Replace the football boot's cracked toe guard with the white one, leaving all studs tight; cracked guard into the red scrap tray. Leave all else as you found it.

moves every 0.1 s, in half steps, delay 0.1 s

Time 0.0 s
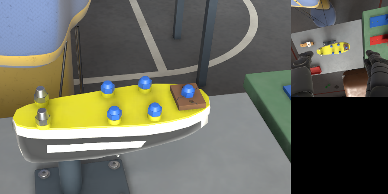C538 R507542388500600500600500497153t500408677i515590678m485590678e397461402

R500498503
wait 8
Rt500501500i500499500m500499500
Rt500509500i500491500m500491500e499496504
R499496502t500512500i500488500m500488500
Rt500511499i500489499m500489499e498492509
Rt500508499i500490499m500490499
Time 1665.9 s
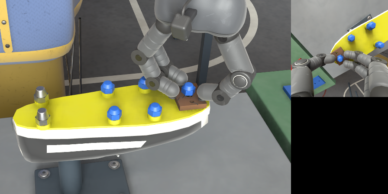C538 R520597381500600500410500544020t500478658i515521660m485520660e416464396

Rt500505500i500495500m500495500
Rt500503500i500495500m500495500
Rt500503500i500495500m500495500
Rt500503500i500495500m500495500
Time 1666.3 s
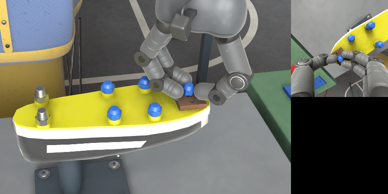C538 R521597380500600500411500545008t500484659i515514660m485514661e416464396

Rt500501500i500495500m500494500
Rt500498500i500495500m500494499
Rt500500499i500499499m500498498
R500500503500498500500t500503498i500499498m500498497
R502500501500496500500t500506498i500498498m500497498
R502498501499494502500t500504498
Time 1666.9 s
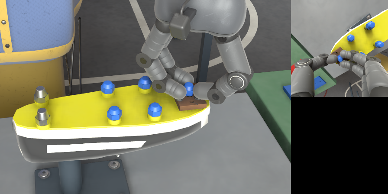C538 R520597381500600500411500545005t500484658i515510660m485512660e416464396

Rt500501500i500499500m500499500
Rt500497500i500501500m500501500
R499498502t500496500i500502500m500502500
Rt500495500i500504500m500503500
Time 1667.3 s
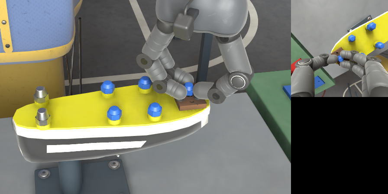C538 R521597380500600500409500543006t500484658i515511660m485513661e417464397

Rt500495500i500505500m500505500
Rt500496500i500509500m500509499
Ri500507500m500508499
Ri500504500m500504500
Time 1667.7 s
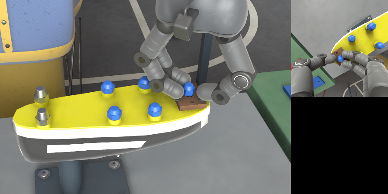C538 R521597380500600500409500543016t500479658i515516660m485518660e417464397

Rm500500501
Rm500499500
hold
R500498503500504500500
R500498503500508500500t500504501i500496500m500496500
Rt500505501i500495500m500495500
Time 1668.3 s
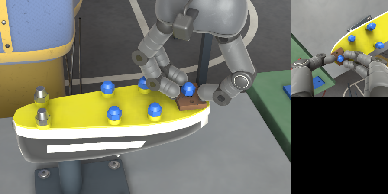C538 R521597380500600500410500544021t500478658i515520660m485521660e417464396

Ri500495500m500495500
Rt500504500i500495500m500495500
Rt500504500i500495500m500495500
Ri500495500m500495500
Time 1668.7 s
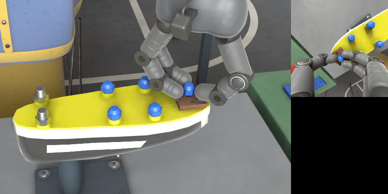C538 R521597380500600500411500546010t500483659i515515660m485516660e417464396

Rt500501500i500495500m500495500
Rt500499500i500500499m500494500
Rt500499499i500501499m500494499
R500498503500496500500t500503498i500498499m500499498
Rt500505498i500496499m500498498
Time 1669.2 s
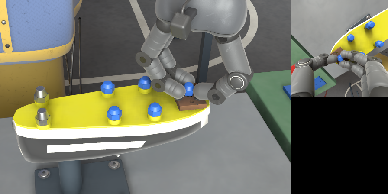C538 R520597381500600500411500545006t500483659i515512660m485511661e417464396

R500498503500496500500t500504498
Rt500500499i500500499m500499500
R499498502500498500500t500498501i500502500m500500501
Rt500496501i500504500m500502501
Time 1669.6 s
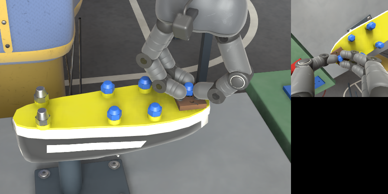C538 R521597381500600500410500543005t500484659i515511660m485511661e417464396

Rt500495500i500505500m500503500
Rt500495500i500505500m500505500
Rt500496499i500506500m500511499
Rt500498500m500510499
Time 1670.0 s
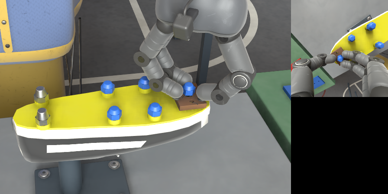C538 R521597381500600500410500543015t500479659i515516660m485515661e417464396

Rm500506499
Rm500501500
Rt500501500i500501500m500498500
R500498503
R500498503498502499500
R500498503498506499500t500504500i500496500m500496500
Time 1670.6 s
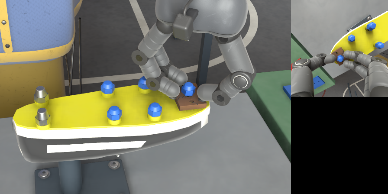C538 R521597381500600500410500543020t500478659i515520660m485521660e417464396

Rt500505500i500495500m500495500
Ri500495500m500495500
Rt500504500i500495500m500495500
Rt500503500i500495500m500495500
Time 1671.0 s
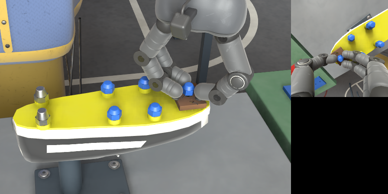C538 R521597381500600499411500545010t500483659i515515660m485515660e416464396

Rt500503500i500495500m500495500
Rt500499499i500495500m500495500
Rt500498499i500500499m500495500
Rt500501499i500499499m500499499
R502498501500498500500t500504499i500498499m500499499
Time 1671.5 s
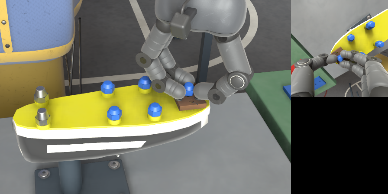C538 R520597381500600499411500545006t500483659i515512660m485511661e416464396

R502498501500496500500t500506498i500496499m500498498
R500498503500496500500t500503499i500497499m500498499
Rt500499500i500499500m500499500
R499498502500498500500t500498500i500501500m500501500
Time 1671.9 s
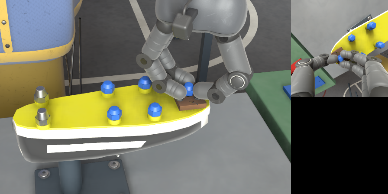C538 R521597381500600499410500543004t500485659i515511660m485511660e417464396

Rt500496500i500503500m500502500
Rt500496500i500504500m500504500
Rt500495500i500505500m500505500
Ri500507500m500509500
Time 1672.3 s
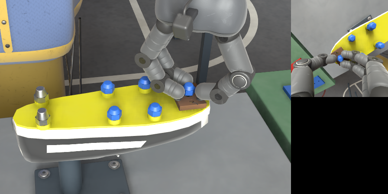C538 R521597381500600499409500542011t500481659i515514660m485514660e416464396

hold
Rm500504500
hold
hold
R500496503500504500500
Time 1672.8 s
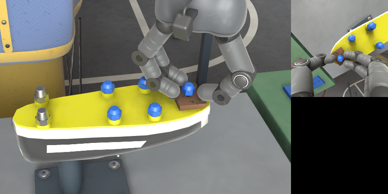C538 R521597381500600499409500542021t500478659i515520660m485521660e416464396

R500496503500508500500t500506500i500495500m500495500
hold
Rt500506500i500494500m500495500
Rt500504500i500494500m500495500
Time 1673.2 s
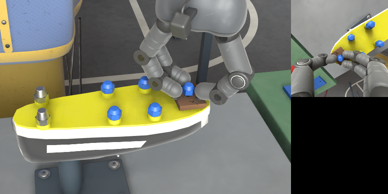C538 R521597381500600500411500546012t500483659i515517661m485517660e416464396

Rt500503500i500494500m500495500
Rt500498500i500494500m500495500
Ri500500499m500494499
Rm500494500
Rt500502499i500497499m500499499
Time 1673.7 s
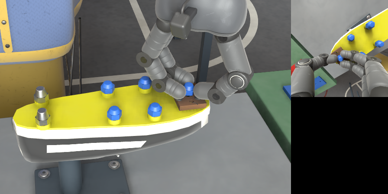C538 R520597381500600500411500546006t500483659i515512661m485511661e416464396

R502498501500496500500t500505498i500495498m500499498
Rm500498497
R500498503500496500500i500497499m500498499
R500498503t500500499i500499500m500499500
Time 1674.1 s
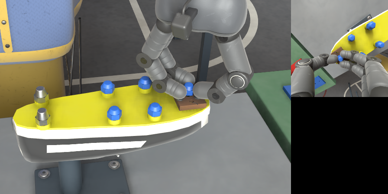C538 R521597381500600500410500543004t500485658i515511660m485511660e416464396

R500498503500498500500t500498500i500501500m500501500
Rt500496500i500503500m500502500
Rt500495500i500504500m500504500
Rt500495500i500505500m500505500
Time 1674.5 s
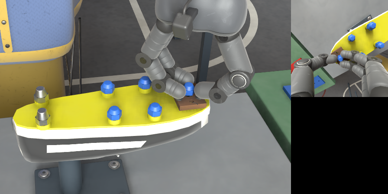C538 R521597381500600500410500543008t500482658i515513660m485512660e416464396

R499498502t500496500i500509500m500510500
Rt500498501m500507500
Ri500504500m500504500
hold
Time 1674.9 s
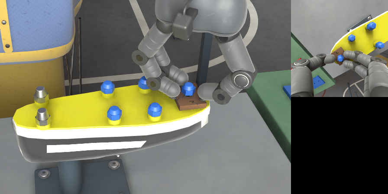C538 R521597381500600500410500543021t500477659i515521660m485521660e416464396

Rt500501500
hold
R500498503500502500500e503500502
R500498500500506500500t500505500i500495500m500495500
hold
R499498502t500504500i500495500m500495500
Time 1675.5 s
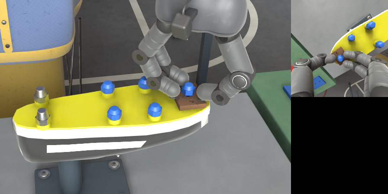C538 R521597380500600500411500545014t500481659i515518660m485518660e416464396

Rt500503500i500494500m500495500
Rt500503500i500495500m500495500
Rt500504500i500494500m500495500
Rt500499499i500494499m500494499
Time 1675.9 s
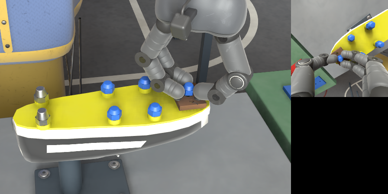C538 R521597381500600500411500545006t500484659i515512661m485513661e416464396

Ri500499499m500494499
Rt500502499i500499499m500499499
R502498501500498500500t500505498i500498498m500499498
R502498501500496500500t500507497i500497498m500498497
R500498503500496500500t500503498i500498499m500498499
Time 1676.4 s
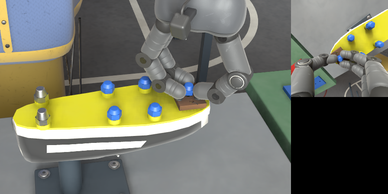C538 R521597381500600500410500544004t500485659i515511660m485512660e417464396

R499498502t500500499i500499500m500499500
Rt500498501i500501501m500500501
Rt500497500i500503500m500502500
Rt500496500i500504500m500503500
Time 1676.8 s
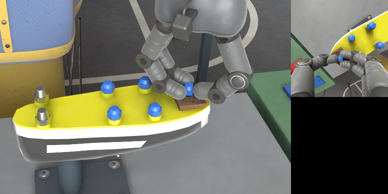C538 R521597381500600500410500543006t500484659i515511660m485512661e416464397

Rt500495500i500505500m500505500
Rt500495500i500508500m500509500
Rt500497500m500509500
Rt500499500i500504500m500504500
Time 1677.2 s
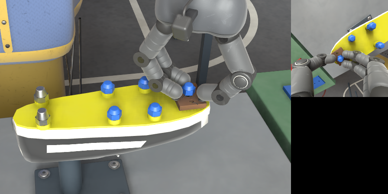C538 R521597380500600500410500543020t500478659i515519660m485520660e416464396

hold
hold
R500498503500502500500
R500498503500504500500t500506500i500495500m500495500
Rt500507500
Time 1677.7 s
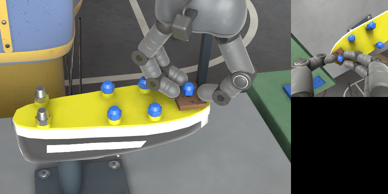C538 R521597381500600500410500544019t500479659i515520660m485520661e416464396

Ri500495500m500494500
Rt500504500i500495500m500494500
Rt500498500i500495500m500494500
Ri500495500m500494500
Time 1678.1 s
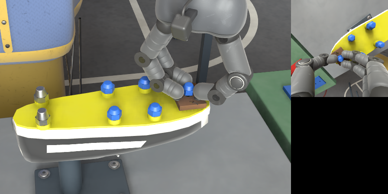C538 R521597381500600500410500545007t500484659i515514660m485514661e416464396

Ri500494499m500494499
Rt500501499i500499499m500499499
Rt500503498i500499498m500498498
R502498501500498500500t500505498i500498498m500497498
Rt500505498i500497498m500496498
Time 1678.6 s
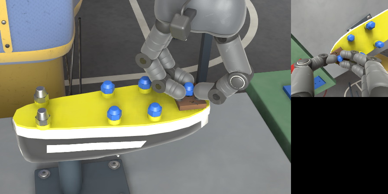C538 R520597381500600500410500544005t500483658i515511660m485511660e416464396

R500496503500496500500t500503499m500497498
Rt500500499i500499500m500499500
Rt500498500i500501500m500501500
Rt500497500i500503500m500503500
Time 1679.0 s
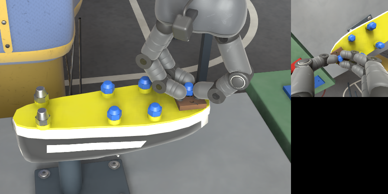C538 R521597381500600500409500542005t500484658i515511660m485511660e416464396

Rt500496500i500504500m500504500
Rt500495500i500505500m500505500
Ri500508500m500508500
Ri500506500m500506500
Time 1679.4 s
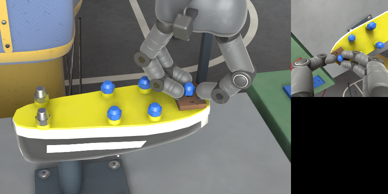C538 R521597381500600500409500542014t500479658i515516660m485516660e416464396

hold
Rt500500501i500501500
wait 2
R500498500499504502500
R500498500499506502500t500505500i500496500m500495500
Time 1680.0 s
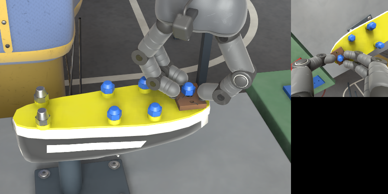C538 R521597381500600500409500542020t500478659i515521660m485521661e416464396

R499498502498504499500i500495500
Rt500505500i500495500m500494500
R499498502500502500500t500504500i500495500m500494500
Rt500503500i500495500m500494500
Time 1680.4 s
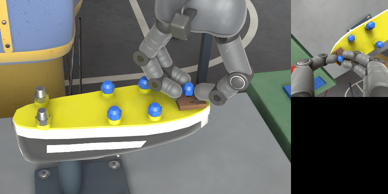C538 R520597380500600499411501545011t500483659i515516660m485516661e416464396

R500498503500500500500t500498500i500495500m500499499
Ri500495500
Ri500495500
R502498501500498500500t500502499i500500499m500498499
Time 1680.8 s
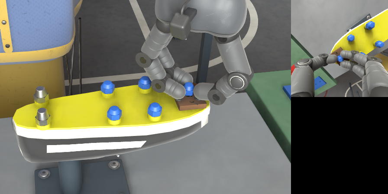C538 R520597381500600500411500545008t500482659i515510661m485514660e416464396

R502498501500496500500t500504498i500499498m500496499
R500498503500496500500t500506497i500498497m500495498
R500498503500496500500i500497498
Rt500501499i500500499m500499499
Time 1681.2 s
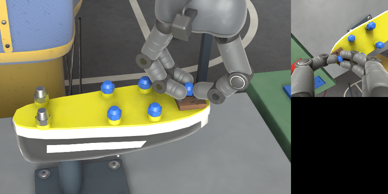C538 R521597381500600500410500543004t500485658i515510659m485512660e417464396

Rt500496501i500506501m500504500
Rt500493501i500510501m500508500
Ri500510501m500508500
R499498502i500506500
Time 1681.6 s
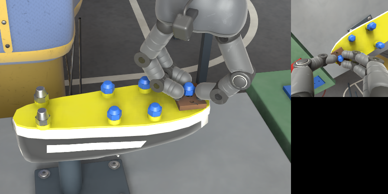C538 R521597381500600500410500543017t500479658i515519660m485518660e417464397

Ri500502500
hold
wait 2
R500498503500502500500
R500498503500504500500t500505500i500496500m500496500
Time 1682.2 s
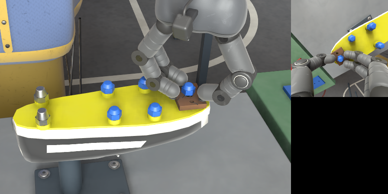C538 R521597380500600500410500543021t500478658i515521660m485521660e417464397

R499498502500504500500t500506500i500495500m500495500
Ri500495500
Rt500504500i500495500m500495500
Ri500495500m500495500
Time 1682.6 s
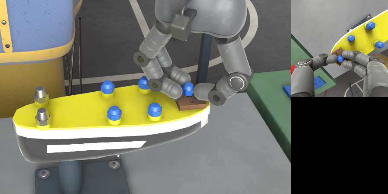C538 R520597380500600500411500545011t500483658i515516660m485517660e416464396

Rt500498500i500495500m500495500
Ri500495500m500495500
Ri500495500m500495500
Ri500500499m500494500
R502498501500498500500t500502500i500499499m500499499
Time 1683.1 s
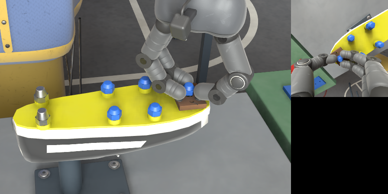C538 R520597381500600500411500545007t500482659i515510661m485512661e416464396

R502498501500496500500t500504499i500498499m500498498
Rt500504498i500497498
R502498501500498500500t500501499i500500499m500500498
Rt500497500i500506500m500505499
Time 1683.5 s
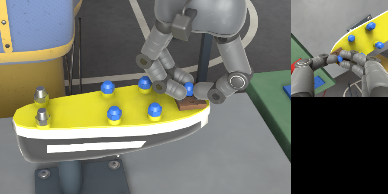C538 R520597381500600500410500543004t500484658i515510660m485511661e416464396

Rt500494501i500510501m500508500
Ri500510500m500508500
Rm500506500
Rt500499500i500503500m500502500
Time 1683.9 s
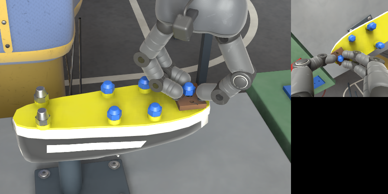C538 R521597380500600500410500543017t500479659i515518660m485518660e417464396

hold
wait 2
R498498503500502500500
R498498503500504500500t500505500i500496500m500496500
R500498503500504500500t500506500i500495500m500495500
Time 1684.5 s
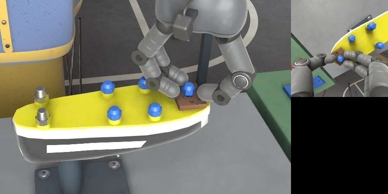C538 R520597381500600500410500543020t500478659i515521660m485520660e416464396

R500498503i500495500m500495500
Rt500504500i500495500m500495500
Rt500498500i500495500m500495500
Ri500495500m500495500
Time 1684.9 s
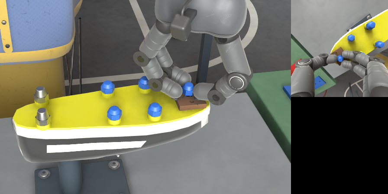C538 R520597381500600500411500545009t500484659i515516660m485515660e416464396

Ri500495500m500495500
Ri500495500m500495500
Rt500501499i500499499m500499499
R502498501500498500500t500503498i500499498m500499498
R502498501500496500500t500505498i500498498m500498498
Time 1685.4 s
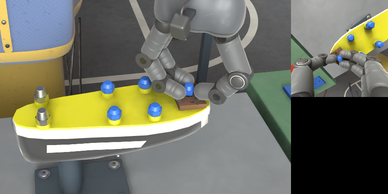C538 R520597381500600500411500545006t500482659i515510661m485510661e416464396

Rt500505498i500497498m500497498
Rt500502499i500500499m500500499
Rt500497500i500506500m500506500
Rt500494501i500510500m500509500
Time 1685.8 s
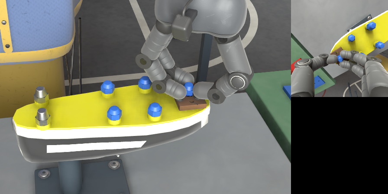C538 R520597381500600500410500543005t500484658i515511660m485511660e416464396

Rt500494501i500509500m500509500
Ri500506501
Rt500499500m500502500
Ri500501500
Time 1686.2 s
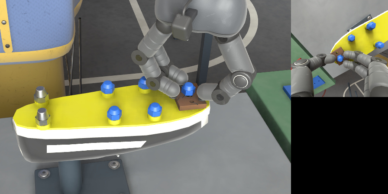C538 R520597381500600500410500543020t500478658i515521660m485521660e416464396

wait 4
R502498501498502499500t500504500i500496500m500496500
R502498501498504499500t500505500i500495500
Rm500495500
Rt500503500i500495500m500495500
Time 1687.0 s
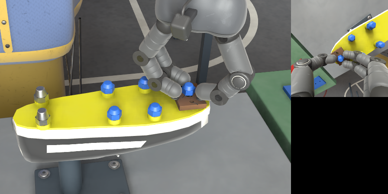C538 R521597381501600500411501545013t500482658i515517660m485517660e416464396

Rt500503500i500495500m500495500
Rt500503500i500495500m500495500
Rt500504500i500495500m500495500
Rt500498500i500501500m500495500
Ri500501500m500495500
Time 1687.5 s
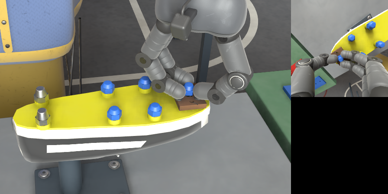C538 R521597381501600500411501545005t500485659i515512660m485512661e416464396

R499498502500498500500t500502499i500498499m500499499
R499498502500496500500t500505498i500496499m500498498
Ri500496498m500498497
Rt500502498i500500499m500500498
Rt500497500i500505500m500506500
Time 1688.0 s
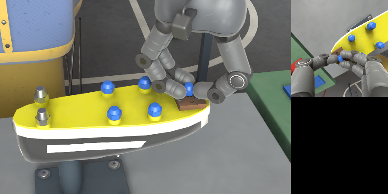C538 R521597381501600500410501543004t500485658i515511660m485511660e416464396

Rt500493500i500509500m500509500
Ri500509501m500509501
R500498503500498500500m500506500
Ri500502500m500502500
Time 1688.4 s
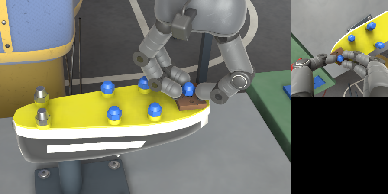C538 R520597381501600500410501543019t500479658i515520660m485520660e416464396

hold
hold
hold
R499498502500504500500
R499498502500506500500t500505500i500496500m500496500
